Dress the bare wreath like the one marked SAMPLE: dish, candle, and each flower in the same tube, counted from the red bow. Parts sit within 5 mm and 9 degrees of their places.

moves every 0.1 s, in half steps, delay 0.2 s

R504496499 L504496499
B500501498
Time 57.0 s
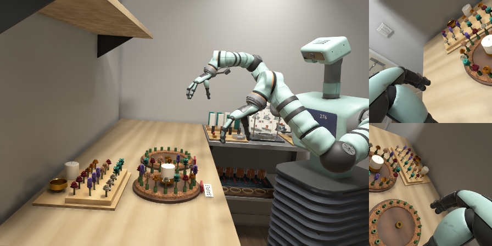C511 R520537590500600500409500458081t513490603i518589604m503590605e594494653 L544555476500600500591500542080t513510603i518411604m503410605e611557449

B502503492
B504505483
B505507475
B507510468
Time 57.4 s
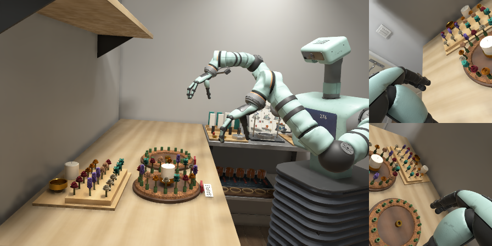C511 R521537592500600500408500460081t513490603i518589604m503590605e595494653 L543555477500600500592500540080t513510603i518411604m503410605e610557448

B509512460
B510514452
L502498499 B512516446
B514518440
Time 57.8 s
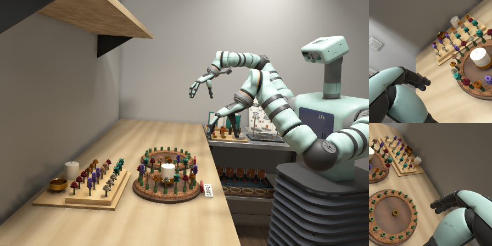C511 R525537601500600500405500470081t513490603i518589604m503590605e604494654 L533555485500600500595500530080t513510603i518411604m503410605e599557449

B515520434
B516521430
B517522426
B517522423
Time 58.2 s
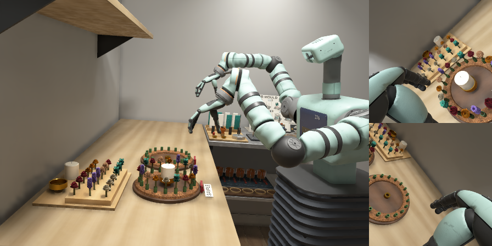C511 R533537616500600500401500489081t513490603i518589604m503590605e620494653 L520556501500600500599500511080t513510603i518411604m503410605e578557453

B518523421
B518524420
B518524419
B519523420
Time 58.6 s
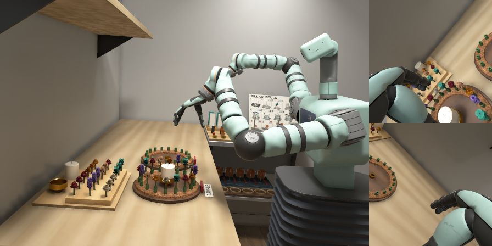C511 R548537633500600499401500513081t513490603i518589604m503590605e641494648 L508555524500600500599500487080t513510603i518411604m503410605e553557463

B519523421
B517523423
B516522426
B516520430
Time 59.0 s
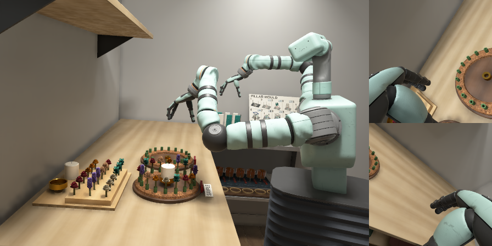C511 R567537646500600499407500537081t513490603i518589604m503590605e661494638 L501556550500600500593500463080t513510603i518411604m503410605e530557481

B515519435
B514518440
R502498499 B512516445
B510514452
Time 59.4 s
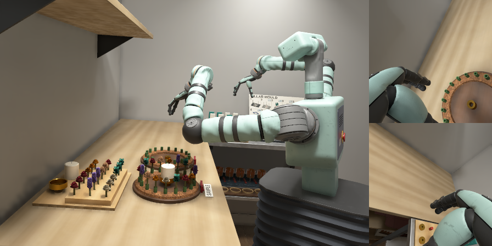C511 R585537653500600500417500556081t513490603i518589604m503590605e676494625 L501555574500600500583500444080t513510603i518411604m503410605e514557500

B509513459
B508510467
B506508474
B503505483
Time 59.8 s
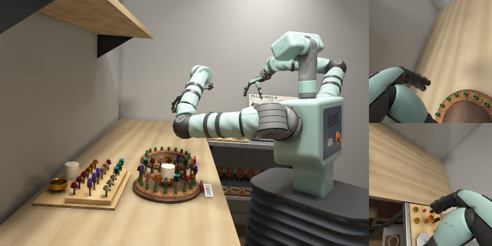C511 R599537656500600500426500567081t513490603i518589604m503590605e685494614 L503555589500600500574500433080t513510603i518411604m503410605e505557515

B502503491
hold
hold
hold
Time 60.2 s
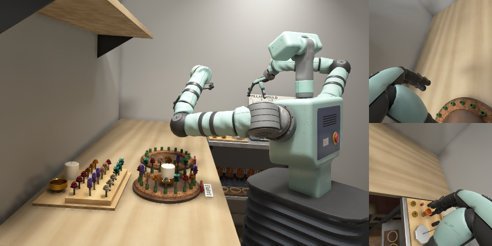C511 R603537656500600500429500570081t513490603i518589604m503590605e688494610 L504555594500600500571500430080t513510603i518411604m503410605e503557521

hold
Li501500500
Lm501500500
Li502500500m502500500
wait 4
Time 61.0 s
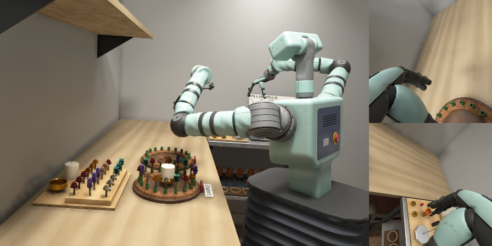C511 R603537656500600500429500570081t513490603i518589604m503590605e687494610 L504556594500600500571500430080t513510603i520411604m505410605e503557521

hold
L490498483500498500500t500496501i500508501m500505500e490494483
L475498467e474486461
L455500448500496500500t500495501m500505500e464482436
L439502430500492500500t500495500m500505500
L430502422500490500500t500490502i500504501
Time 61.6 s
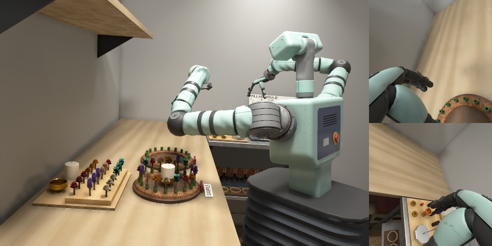C511 R603537656500600499429500570081t513490603i518589604m503590605e687494610 L500556589500600500572500431077t513507604i520419605m505415605e500555517

L429502419500492498500t500498500i500501500m500502500
L427502419500492500500t500492501i500504500m500504500e488520429
L429502419500490500500t500483500i500508500m500509500e495524437
L429504419498490500500t500503499i500498500m501500500e497520437
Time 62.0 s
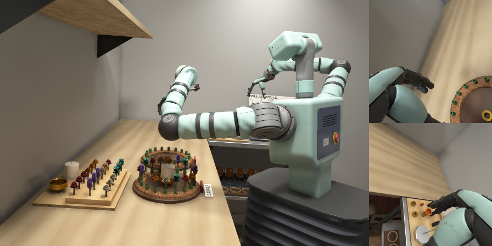C511 R602537656500600500429500570081t513490603i518589604m503590605e687494610 L485557573500600500576500435067t513500605i520421606m505419605e493555499

L429504419498492501500t500508499m500497500e500516440
L429502419500492502500e503516445
L427502419500490500500e504516450
L429504419498490500500e504514456
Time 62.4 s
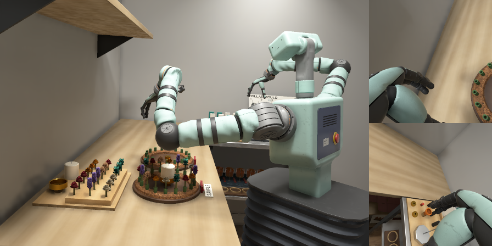C511 R602537656500600500429500570081t513490603i518589604m503590605e687494610 L469558555500600500580500441066t513499605i520421606m506420605e492559484

L428504421498490501500e507512461
L428502421500490502500e508510467
L431502420500492502500e507508471
L431504420500492500500e504502476
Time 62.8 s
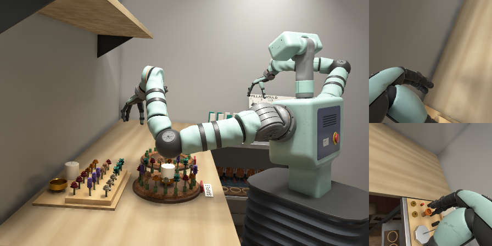C511 R602537656500600500429500570081t513490603i518589604m503590605e687494610 L452559538500600500585500447069t513502605i520420606m505420605e493562473

L428504421500490500500e502500482
L428504421498490501500e501496486
L430504422498490501500e500492490
L430502422500490502500
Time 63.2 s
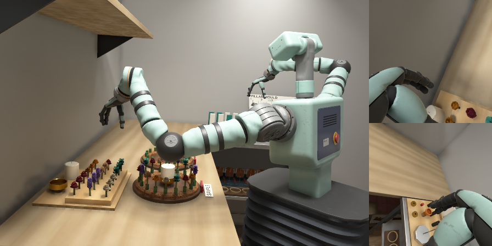C511 R602537656500600500429500570081t513490603i518589604m503590605e687494610 L436561520501600500588499452070t513502605i520420606m505420605e495563467

L430502422500492502500
L428502421500492502500
L430506424499490504500
L433516426499490504500
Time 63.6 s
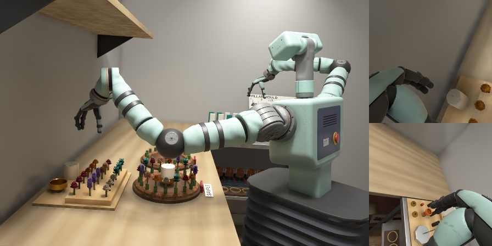C511 R602537656500600500429500570081t513490603i518589604m503590605e687494610 L420562502501600501591499458070t513502605i520420606m505420605e494559465

L438532432498492501500
L453554446498492501500
L469568466
L484562482499498504500
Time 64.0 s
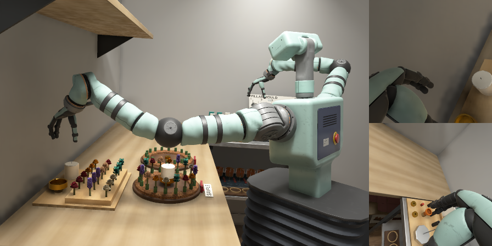C511 R602537656500600500429500570081t513490603i518589604m503590605e687494610 L405568486502600501593499464070t513502605i520420606m505420605e492551466

L495544495
L502520500
L504504501
hold
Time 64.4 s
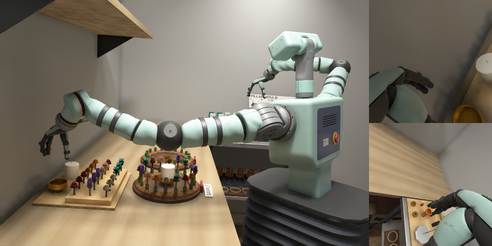C511 R602537656500600500429500570081t513490603i518589604m503590605e687494610 L401581483500600500594500465070t513502605i520420606m505420605e493554466

hold
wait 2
L503492503
L505492503
hold
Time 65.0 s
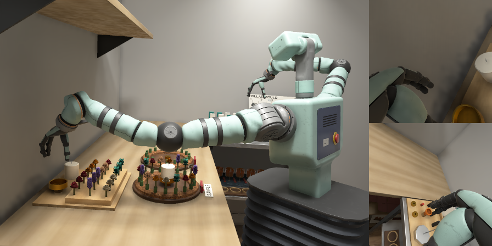C511 R602537656500600500429500570081t513490603i518589604m503590605e687494610 L401581483500600500594500465070t513502605i520420606m505420605e493555466

hold
hold
Le499490494
Le500480482
Le500472475
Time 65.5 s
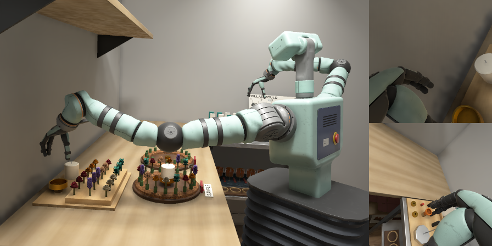C511 R602537656500600500429500570081t513490603i518589604m503590605e687494610 L402581483500600500594500465070t513502605i520420606m505420605e493555466

Le501470478
Le500468482
Le499470487
Le500470490
